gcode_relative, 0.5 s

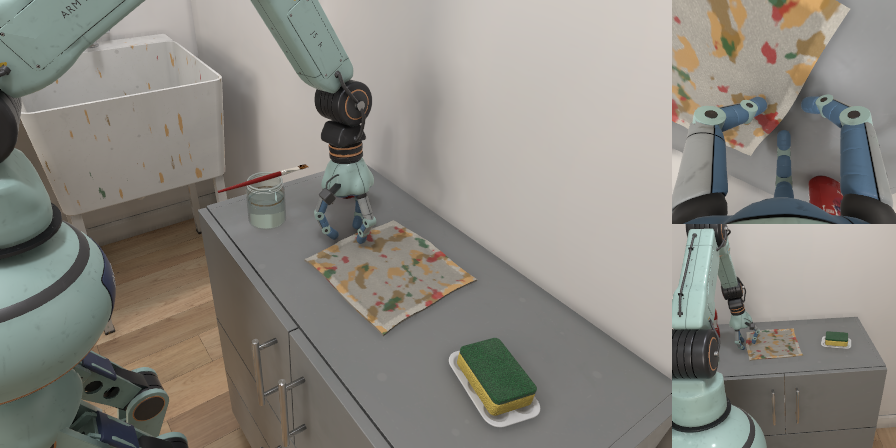R 495 -106 821, 1 -14 -99, -6 99 -14, 46, tips 0 -31 146, 27 15 146, -27 16 146. Camera 46 -724 1380, 45 68 -58, 84 -54 2

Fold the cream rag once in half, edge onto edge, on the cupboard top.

G91 G1 X0.2 Y0.0 Z-8.8 A0.0 B0.0 C0.0 S44.5
M100 (thumb) 0.0 -0.6 1.1
M100 (index) 1.1 1.1 1.6
M100 (middle) -0.4 0.0 1.5
